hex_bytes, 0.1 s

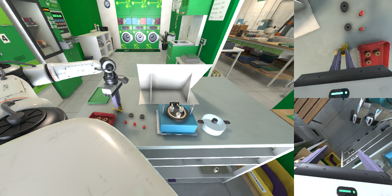R 466 183 -114, 0 100 0, -67 0 74, 128. L -181 424 447, 0 100 0, -21 0 -98, 16. Base. Head 48 39. Camera 1322, 0 63 78, 100 0 0

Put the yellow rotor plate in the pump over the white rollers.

8008008008008008000008CF7FB7438068048A2EEC800800800800800
